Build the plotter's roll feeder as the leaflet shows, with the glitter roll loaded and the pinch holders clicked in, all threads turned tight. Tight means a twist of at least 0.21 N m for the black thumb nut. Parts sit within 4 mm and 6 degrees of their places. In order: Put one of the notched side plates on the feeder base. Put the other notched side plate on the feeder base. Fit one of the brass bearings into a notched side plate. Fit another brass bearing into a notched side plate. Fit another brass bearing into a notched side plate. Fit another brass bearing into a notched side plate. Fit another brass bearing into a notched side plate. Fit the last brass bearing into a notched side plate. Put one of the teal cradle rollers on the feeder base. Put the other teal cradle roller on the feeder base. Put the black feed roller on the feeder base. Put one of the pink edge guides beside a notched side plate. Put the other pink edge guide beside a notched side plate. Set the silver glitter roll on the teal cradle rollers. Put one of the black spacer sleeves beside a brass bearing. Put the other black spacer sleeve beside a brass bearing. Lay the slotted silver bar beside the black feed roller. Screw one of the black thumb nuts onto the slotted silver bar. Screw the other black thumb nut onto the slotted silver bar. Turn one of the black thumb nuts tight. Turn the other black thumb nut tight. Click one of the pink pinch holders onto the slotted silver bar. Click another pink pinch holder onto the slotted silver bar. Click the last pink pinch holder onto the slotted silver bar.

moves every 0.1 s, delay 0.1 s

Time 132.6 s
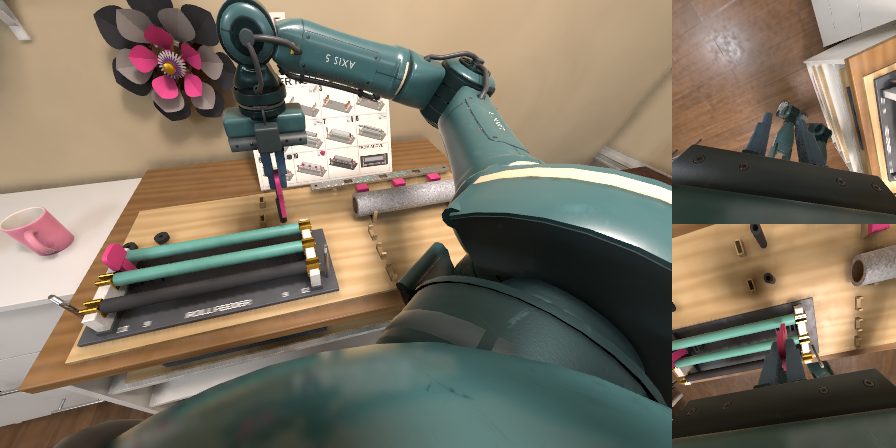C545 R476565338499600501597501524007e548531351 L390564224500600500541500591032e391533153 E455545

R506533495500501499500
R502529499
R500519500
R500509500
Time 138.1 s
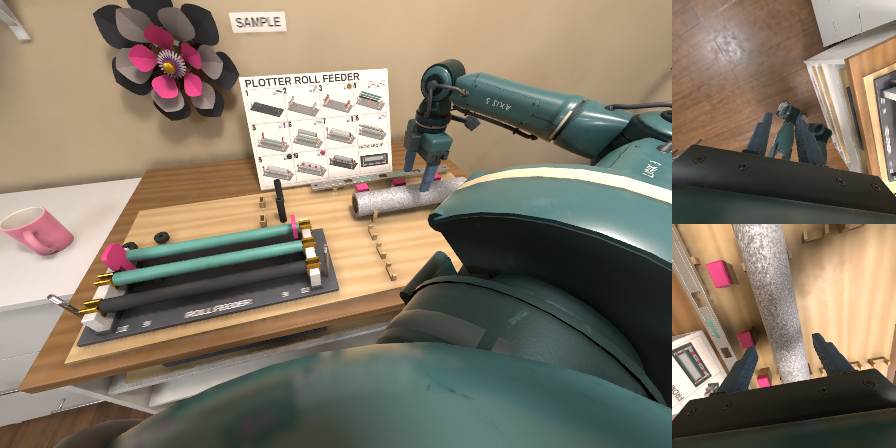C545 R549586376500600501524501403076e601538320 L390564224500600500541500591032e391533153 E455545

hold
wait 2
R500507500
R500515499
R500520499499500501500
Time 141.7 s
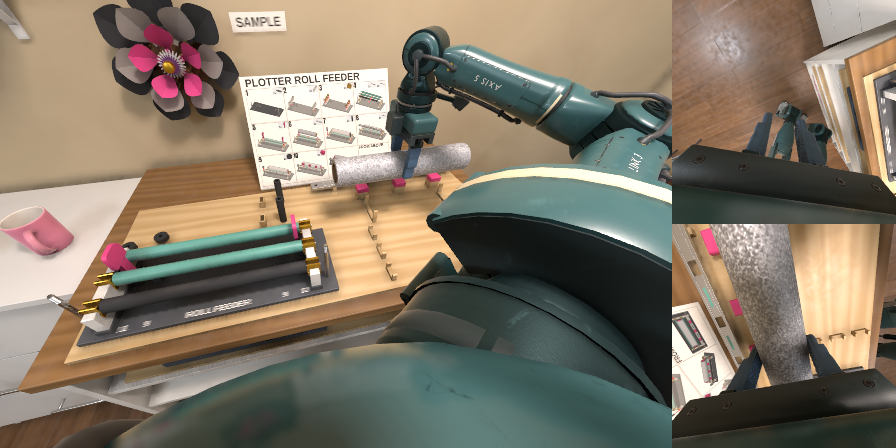C545 R534573368499600500524501403060e595537327 L390563224500600500541500591032e391533153 E455545

R455498479
R454499479500500500500
R454499480e470496522 Le501500500
R455499480
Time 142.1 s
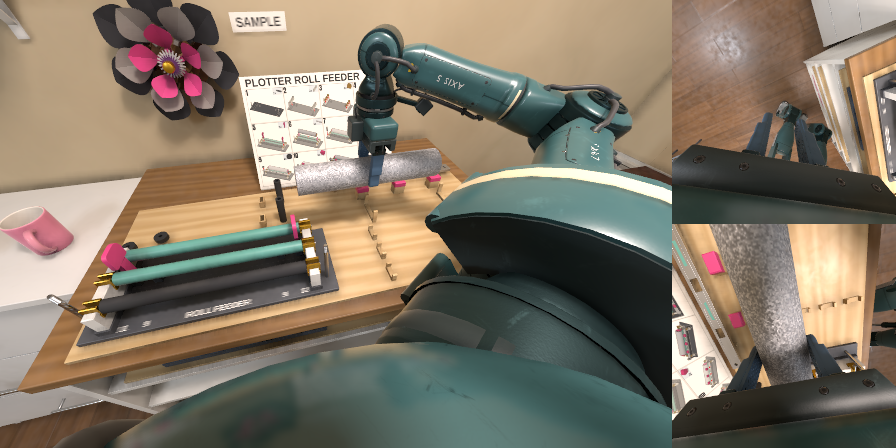C545 R515573359499600500524501403060e584537336 L390563224500600500541500591032e391533153 E455545

R455498479
R455500478
R455499479
R455499480
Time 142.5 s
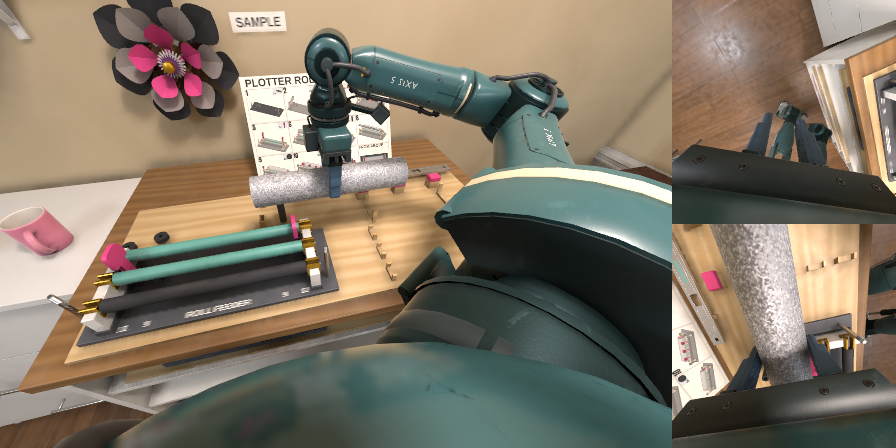C545 R495573350500600501524501403060e569535345 L390563224500600500541500591032e391533153 E455545

R455499480e456493512
R455499479e453493509
R455498479 Le501497499
R455499479
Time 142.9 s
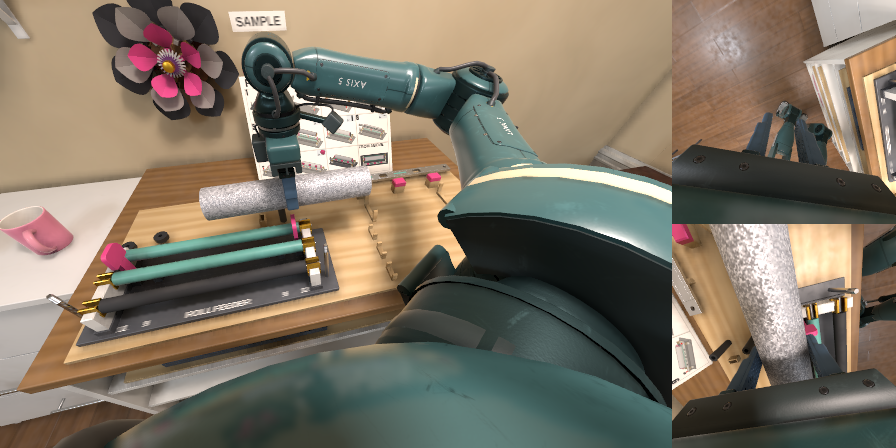C545 R474572340500600500524500403060e544532351 L390563224500600500541500591032e391532153 E455545

R455499479
R454499479
R455498480
R461499481
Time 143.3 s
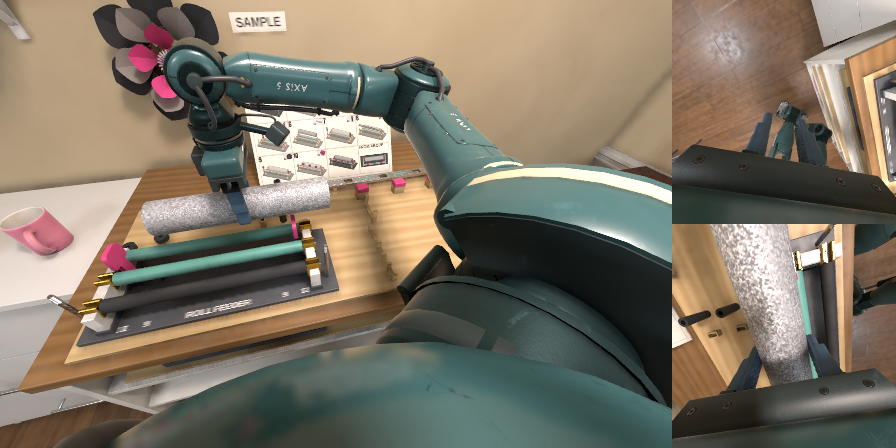C545 R457573332500600500524500403060e529532351 L390564224500600500541500591032e391532153 E455545

R467499484
R477499489
R486498494
R494498497
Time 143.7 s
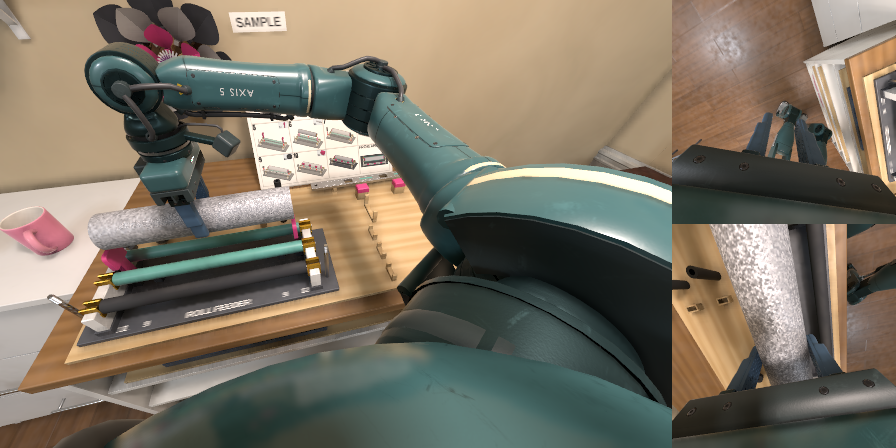C545 R443573325500600501524501403060e514531348 L390564224500600500541500591032e392532153 E455545

hold
hold
hold
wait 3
R500502501
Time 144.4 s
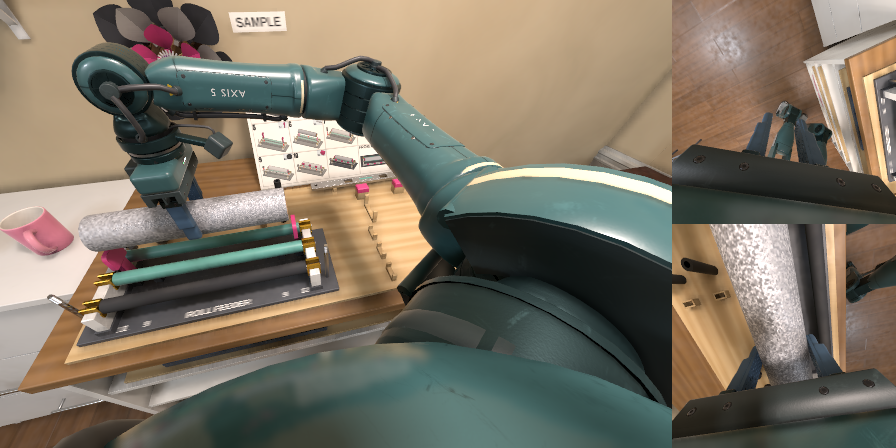C545 R441573325499600501524501403060e512531347 L390564224500600500541500591032e391532153 E455545

R501505501
R501507500
R501509500500500501500
R500512500
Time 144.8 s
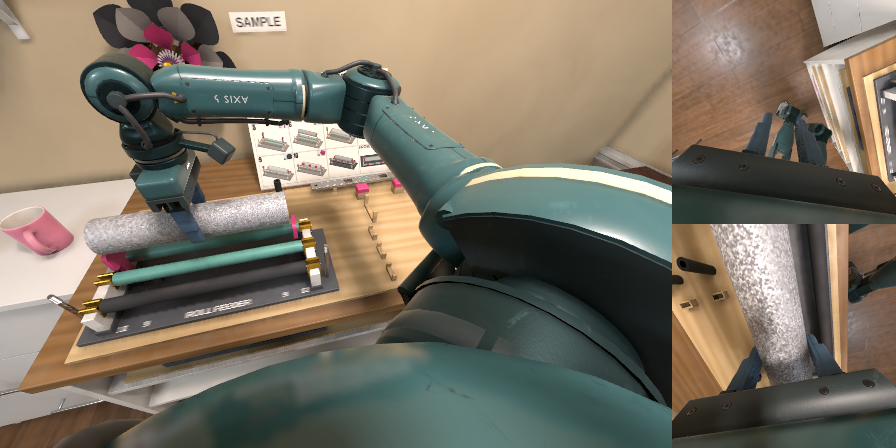C545 R441576325499600500524501403060e513532347 L390564224500600500541500591032e391532153 E455545

R500515500
R500519499
R500521500
R501518500
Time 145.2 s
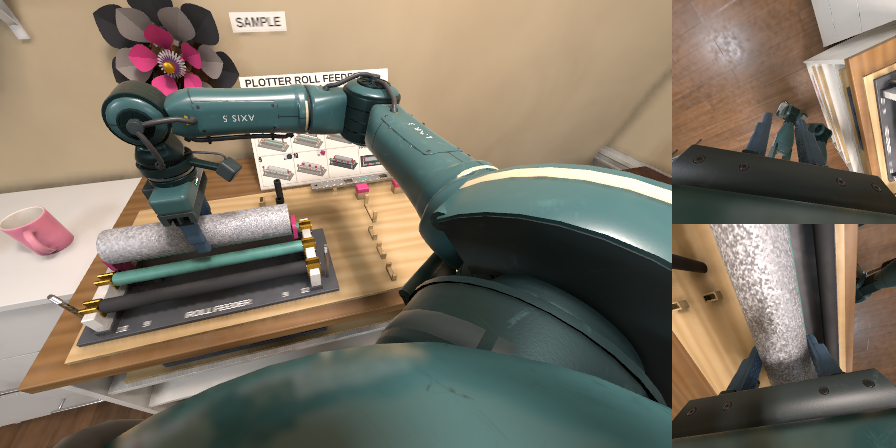C545 R441583325498600500524501403060e513536348 L390564224500600500541500591032e391532153 E455545

R500511500
hold
hold
hold
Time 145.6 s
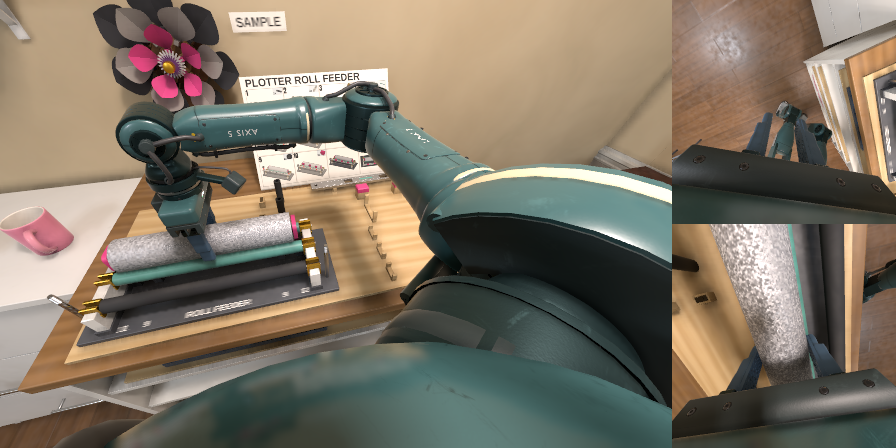C545 R441588325499600500524501403060e514538348 L390564224500600500541500591032e391532153 E455545

hold
R500499500
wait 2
R500500499500500500510
R500500499500500500508
hold
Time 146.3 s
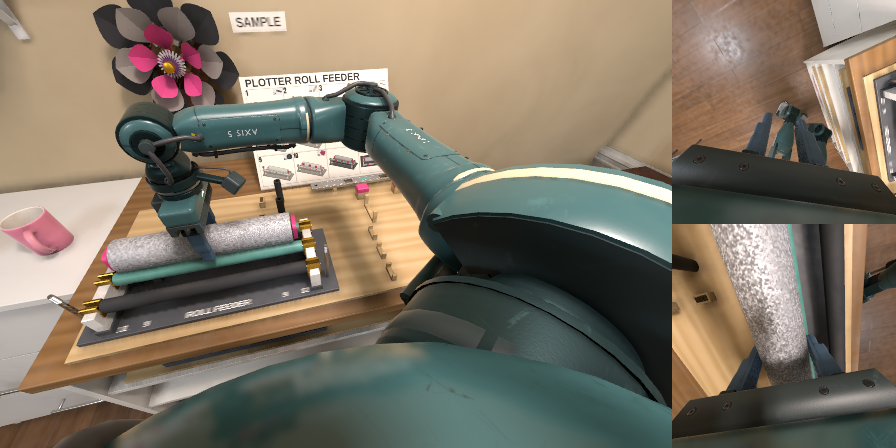C545 R441588325499600501524501403064e513539348 L390564224500600500541500591032e391532153 E455545

hold
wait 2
R501494500
R501486500
R500474500
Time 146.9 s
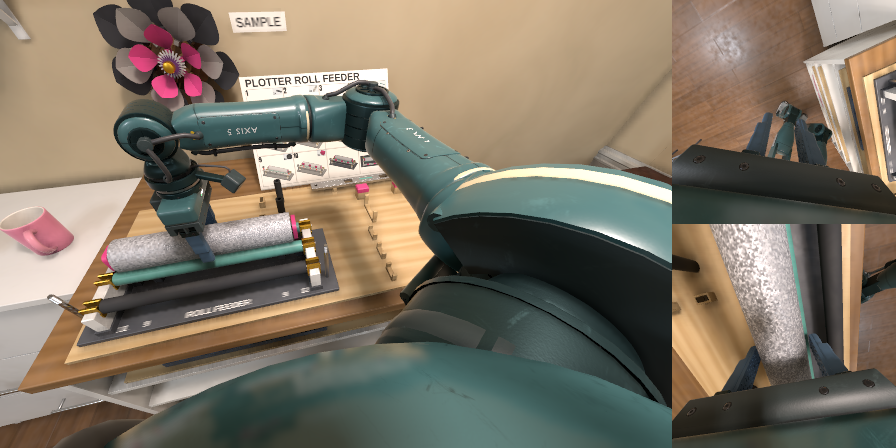C545 R441586325499600501524501403068e514538348 L390564224500600500541500591032e391532153 E455545

R499467501
R500467502
R503474505499500500500
R507485515499500501500
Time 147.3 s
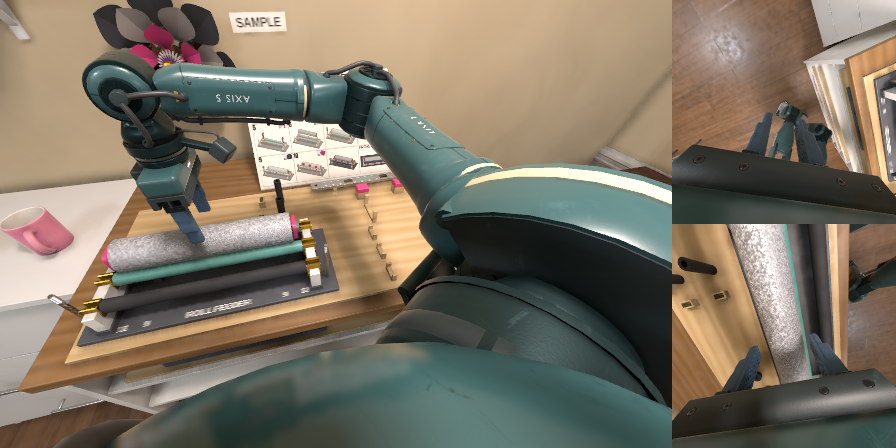C545 R441573325498600500524501403068e513532347 L390564224500600500541500591032e391532153 E455545

R511494528499500503462
R516499541499500504500
R521500550499500505500
R523500556499499505500
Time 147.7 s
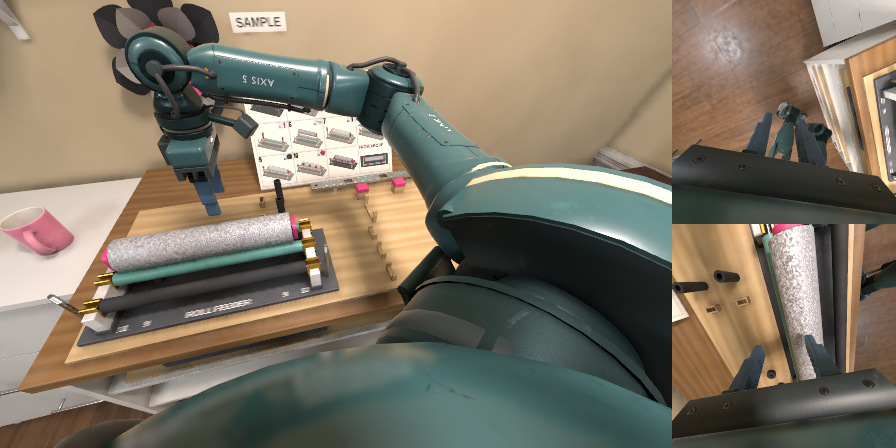C545 R447571339494600499524500403052e521532350 L390564224500600500541500591032e391532153 E455545

R523502557499499505500
R523509557499500506500
R524517556499500506500e529508501
R522526551500500505500e523509500
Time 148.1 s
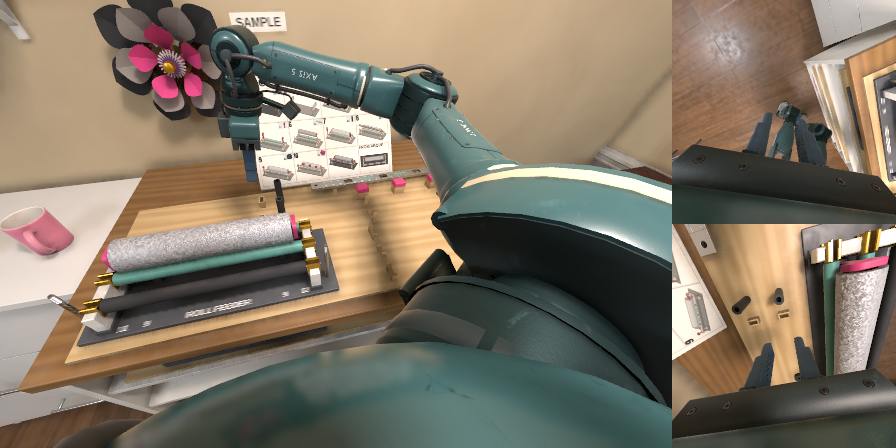C545 R457573363486599496525500403030e535535352 L390564224500600500541500591032e391532153 E455545

R518531543500500504500
R512527530500500503500
R507517519
R503507508
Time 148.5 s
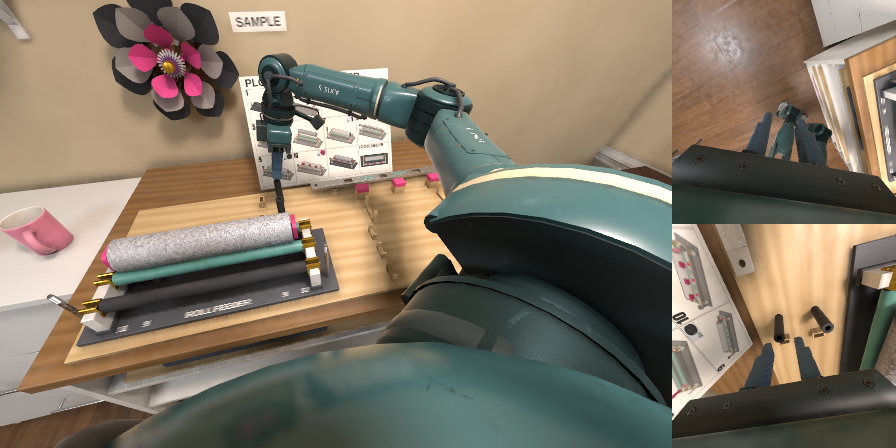C545 R463584380480598496525501403030e542539352 L390563224500600500541500591032e391532153 E455545

R501502503
hold
hold
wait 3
R497510498500500501500
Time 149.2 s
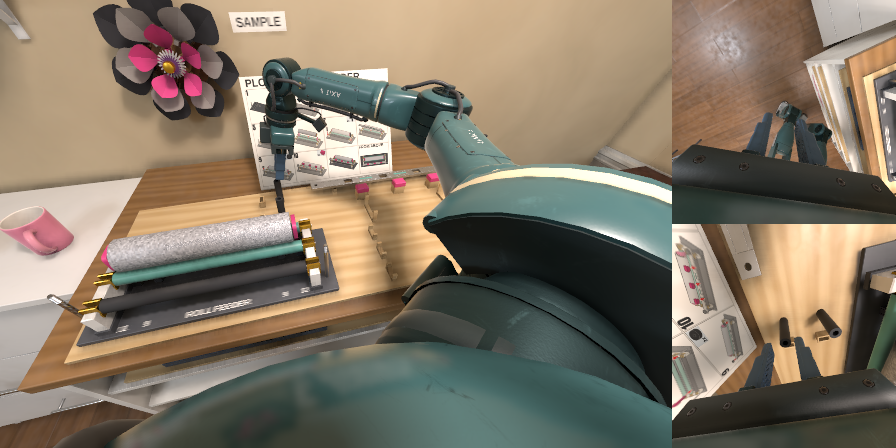C545 R464585381480598496525501403030e543540352 L390563224500600500541500591032e391532153 E455545

R495519497499500501500
R496522498499500501500
R496517499
R498510499
